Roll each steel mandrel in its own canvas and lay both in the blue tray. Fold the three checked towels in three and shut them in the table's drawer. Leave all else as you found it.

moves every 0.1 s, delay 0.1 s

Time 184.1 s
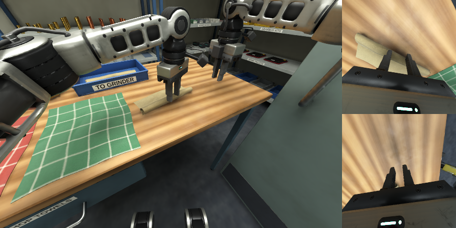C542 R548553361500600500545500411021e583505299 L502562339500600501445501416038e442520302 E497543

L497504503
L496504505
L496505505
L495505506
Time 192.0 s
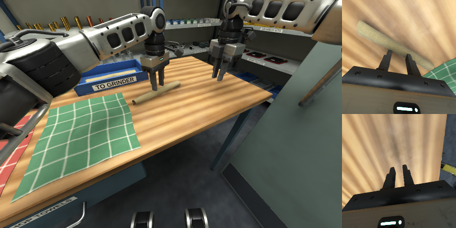C542 R548553361500600500545500411021e583505299 L487561357500600500449500414039e442520303 E497543

hold
hold
hold
L500503501
L500502501
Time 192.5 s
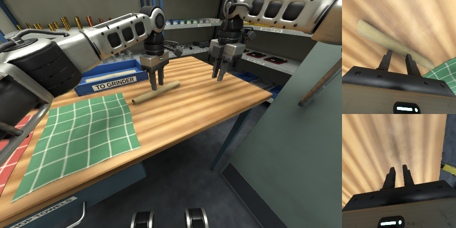C542 R548553361500600500545500411021e583505299 L486561358500600500449500414039e443520303 E497543

L500501501
L500500500
L500499500
L500498500
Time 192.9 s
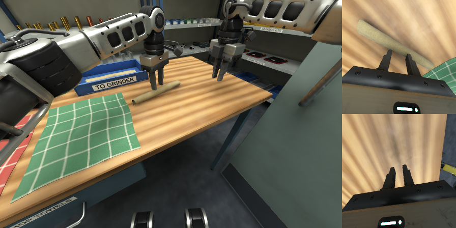C542 R548553361500600500545500411021e583505298 L486561358500600500449500414039e442520302 E497543

L500495500
L500493500
L501493500e501494498
L501493500e501494498
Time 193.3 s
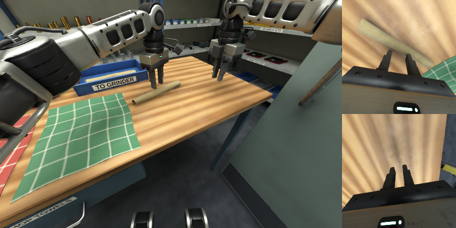C542 R548553361500600500545500411021e583505298 L486559358500600500449500414038e443519302 E497543

Le501496499
hold
hold
L500500500
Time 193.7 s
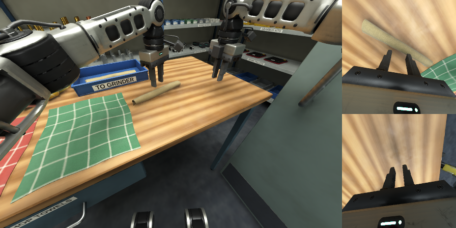C542 R548554361500600500545500411021e583505298 L486558358500600500449500414038e443518302 E497543

hold
L500500500500499500500
L500500500500498500500
L500500500500495500500
L500500500500493500500
L501500499500491500500
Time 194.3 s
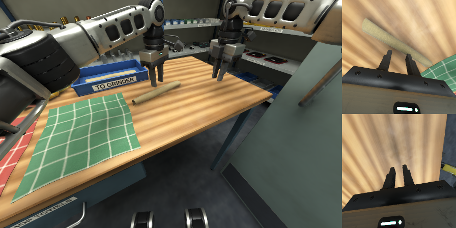C542 R548554361500600500545500411021e583505298 L486557358500600500453500412038e443518302 E497543

L501500499500489499503
L501500499500487499500
L501500499500486500500
L501500499500485500500
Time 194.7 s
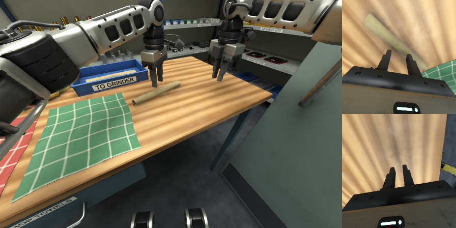C542 R548554361500600500545500411021e583505298 L487557358501600500467501405041e443518302 E497543

L502500499500484500500
L501500500500483500500
L502500499500482500503
L502500499500482500500
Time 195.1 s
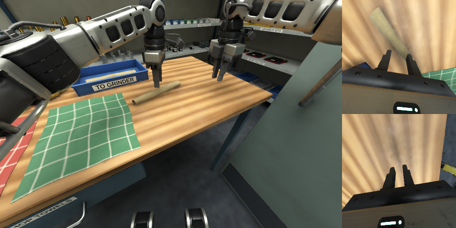C542 R548554361500600500545500411021e583505298 L487557357500600500494500400043e443518302 E497543

L502500499500482500500e500498499
L501500499500482500500
L501500499500482500500
L501500499500482500500
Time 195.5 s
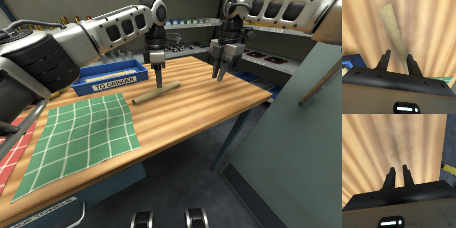C542 R548554361500600500545500411021e583505298 L488557357500600501518501402044e443518302 E497543

L502500499500483500503
L502500499500484500500
L501500499500485500500
L501500499500486499500
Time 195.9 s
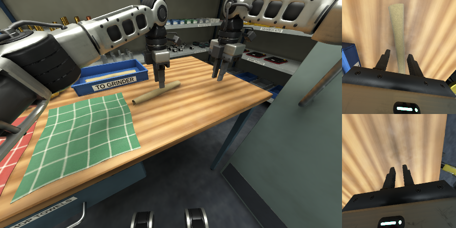C542 R548553361500600500545500411021e583505298 L489557356500600501543501410047e444518302 E497543

L501500500500488499500
L501500500500490500500e501496499
L501500500500492500500
L500499499500494500500
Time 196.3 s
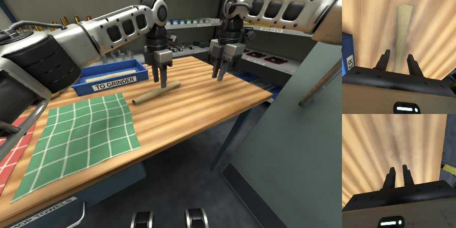C542 R548553361500600500545500411021e583505298 L489557356500600501559500419047e443517302 E497543

L500500500500496500500
L500502500500497500500
L500505500
L500508500
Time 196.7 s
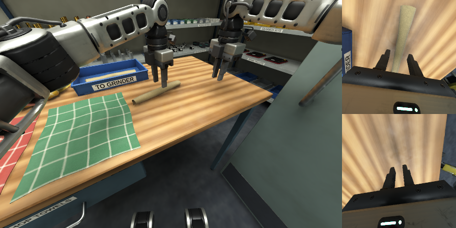C542 R548553361500600500545500411021e583505298 L489557356500600501565500424047e443517302 E497543

L500511500
L500513500500499500500
L500513500
L500509500
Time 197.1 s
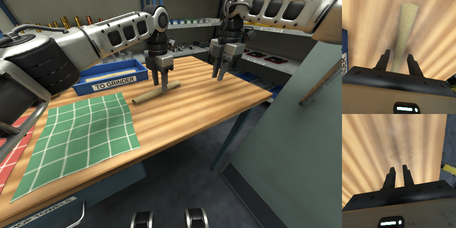C542 R548553361500600500545500411021e583505298 L489562356500600500566500425047e442520302 E497543

L500506500
L500504500
hold
hold
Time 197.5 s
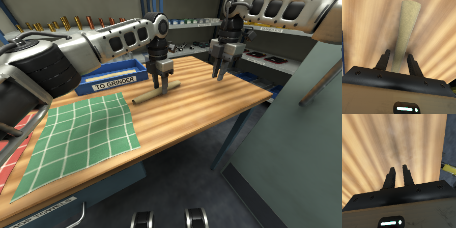C542 R548553361500600500545500411021e583505298 L489565356500600501566500425047e442521302 E497543

L500499500500500500491
hold
hold
L500500500
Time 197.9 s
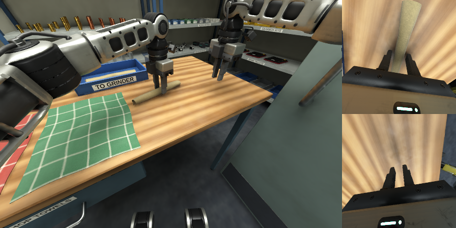C542 R548553361500600500545500411021e583505298 L489565356500600501566500425038e442521303 E497543

L500500500500500500492
hold
L500500500500500500482
hold
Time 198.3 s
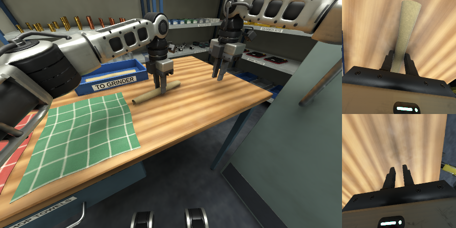C542 R548553361500600500545500411021e583505298 L489565356500600500566500425023e442521302 E497543

hold
L500500500500500500490
L500500500500500500490
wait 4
L500497500
L500494500
L499489500
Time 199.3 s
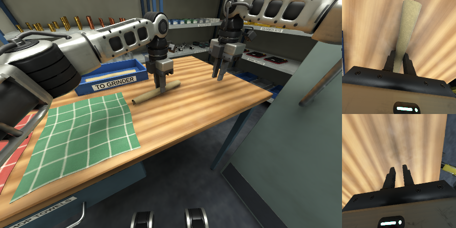C542 R548553361500600500545500411021e583505298 L489564356500600500566500425023e442521302 E497543

L499484500
L499481501
L499479501
L498481500500501500500
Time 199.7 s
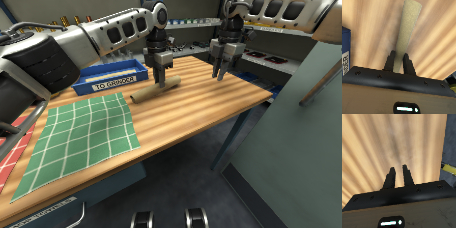C542 R548553361500600500545500411021e583505298 L489558356500600500566500425023e443518302 E497543

L497484500
L494487502
L491489503501501501500
L484491505502502502500
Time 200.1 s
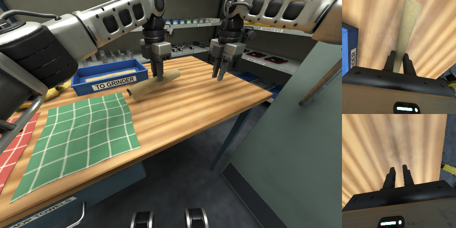C542 R548553361500600500545500411021e583505298 L487552357500600500565500424023e444515301 E497543

L479491507503502502500
L474491508503502502500
L471491509504502502500e482492497
L468492510504503502500
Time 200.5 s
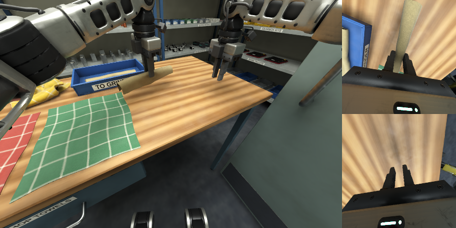C542 R548553361500600500545500411021e583505298 L477548360497600505562505422023e439513301 E497543

L466493511504503502500
L466494512503503502500
L468495511503503503500
L471496511
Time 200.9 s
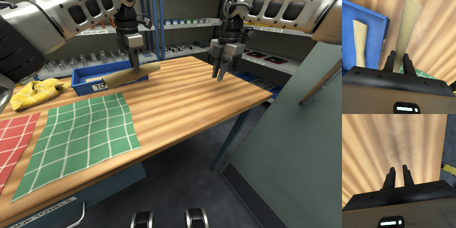C542 R548553361500600500545500411021e583505298 L461546366494599511558512419023e430512299 E497543

L473497511501502501500
L475498510501502501500
L476500510501502501500
L476502511500502501500
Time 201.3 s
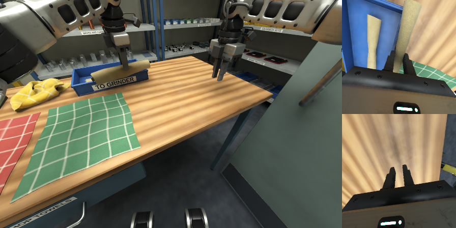C542 R548553361500600500545500411021e583505298 L451546370494599513556514418023e429512299 E497543

L476503513500502501500
L477504513500502501500
L479504512500502500500
L481504511500502500500
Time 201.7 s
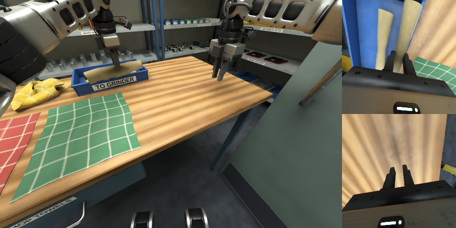C542 R548553361500600500545500411021e583505298 L441548375493599512553514416023e432512300 E497543

L486504507500501501500e538499504
L493502502e529500502
Le512499500
hold
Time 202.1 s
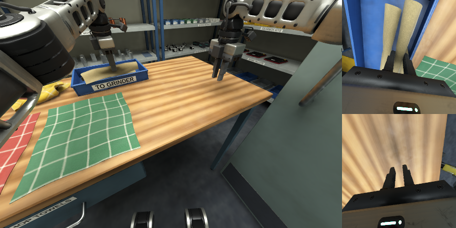C542 R548553361500600500545500411021e583505298 L436550378493599512552514416023e444513301 E497543

hold
hold
hold
L499498501501501500500e487499501
L498499502502501501500e474501500
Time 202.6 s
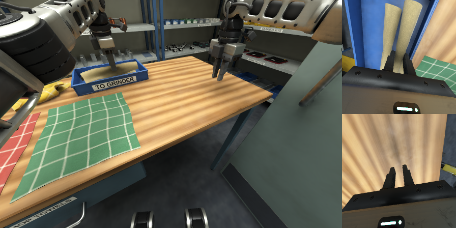C542 R548553361500600500545500411021e583505298 L436550378493599512552514416023e444512301 E497543

L497500503503500502500e475502499
L497500505504500502500e481502498
L496499506505501503500
L495500506505501503500
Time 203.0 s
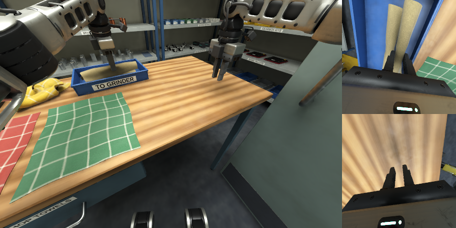C542 R548553361500600500545500411021e583505298 L435550379491598516551519416023e435513300 E497543

L495501506504501503500
L496500506504500503500
L496500506504500503500
L495502506504500502500
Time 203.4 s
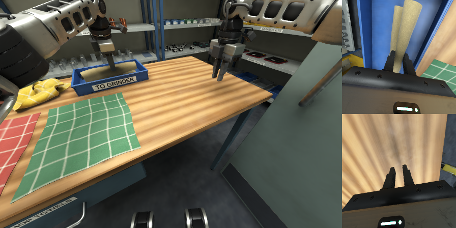C542 R548554361500600500545500411021e583505298 L433551382486596523549526417023e431514300 E497543

L496503505504500502500
L496503505503500502500
L497502504502500501500
L498501503502500501500
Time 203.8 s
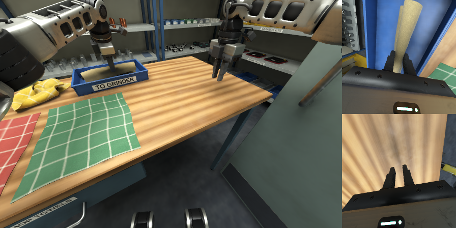C542 R548554361500600500545500411021e584505298 L431553385483595528548533419023e428516300 E497543

L499500501
hold
hold
hold
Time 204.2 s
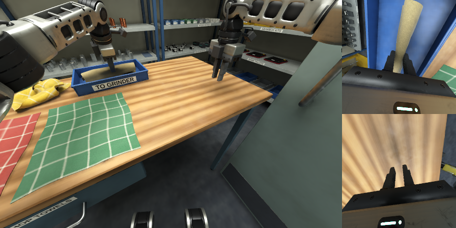C542 R548554361500600500545500411021e583505298 L430553385483594529548534419023e427516300 E497543

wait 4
L501499499
L501500498499500500500
L501502497498500499500
L502504496498500498500
L503505495497500498500
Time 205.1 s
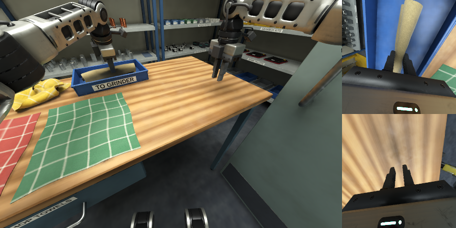C542 R548554361500600500545500411021e583505298 L431554385483595528548532419023e427517300 E497543

L503505495497500499500
L503504495497500499500
L502504495497500498500
L502504495497500498500
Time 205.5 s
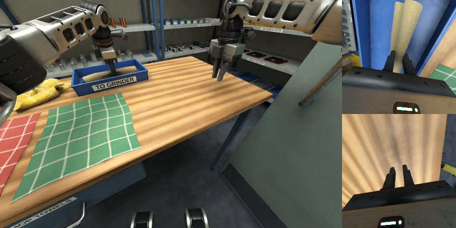C542 R548554361500600500545500411021e583505298 L432557383486596524549528417023e427518300 E497543

L503504495497500498500
L503503496496500498500
L502503496496500498500
L502502496497500498500
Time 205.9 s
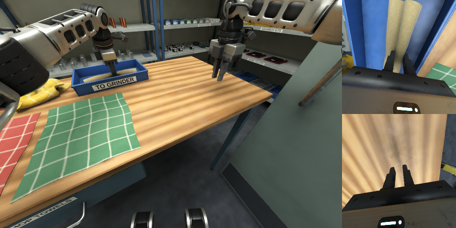C542 R548554361500600500545500411021e584505298 L433559381489598519550522416023e429519300 E497543

L502502496497500498500
L502502496497500499500
L503503495497500499500
L502502495498500499500
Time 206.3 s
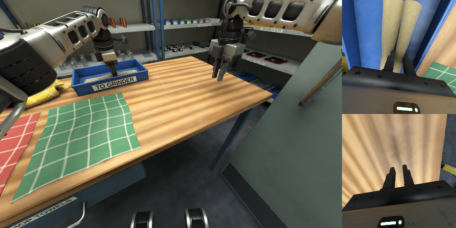C542 R548554361500600500545500411021e583505298 L434561379492599514550516415023e431519301 E497543

L502502496498500498500
L501501497
L501500497
L500499498499500500500
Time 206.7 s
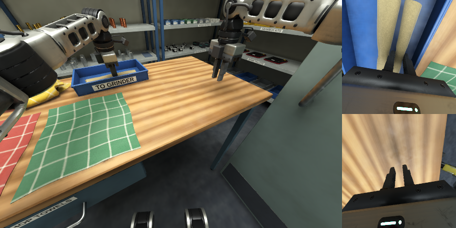C542 R548554361500600500545500411021e583505298 L435562378494599511551513415023e430520301 E497543

hold
hold
hold
L500499500
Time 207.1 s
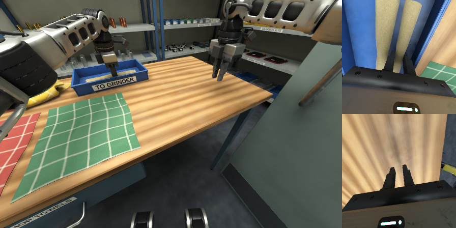C542 R548554361500600500545500411021e583505298 L435562377494599510551512415023e430520301 E497543

L500500500
L500501499
L500502499
L500503499
L500504500
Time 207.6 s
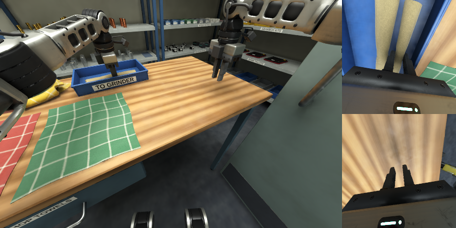C542 R548553361500600500545500411021e583505298 L435563377494599510550512415023e429521301 E497543

L500504500
L500499500
hold
hold
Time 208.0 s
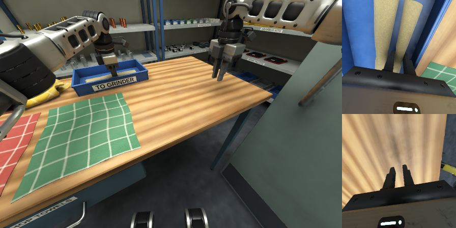C542 R548554361500600500545500411021e583505298 L434563377494599510551512415023e429521301 E497543

hold
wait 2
L500499501500500500510
L500500501
L500501501
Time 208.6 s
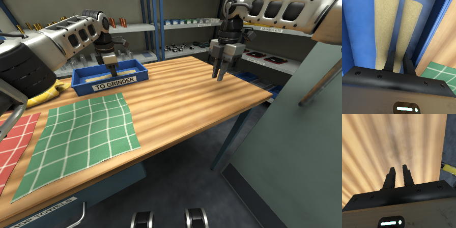C542 R548554361500600500545500411021e583505298 L435563377494599510551512415028e430520301 E497543

L499501501
hold
L500499500501500500500
L500496500501500501500
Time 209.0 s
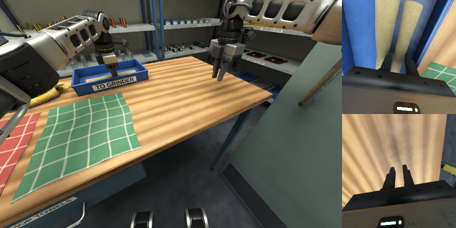C542 R548554361500600500545500411021e583505298 L434563378494599510551512415033e431520301 E497543

L500494500501500501500
L501489499502500501500
L500485499503500501500
L501482498503500501500
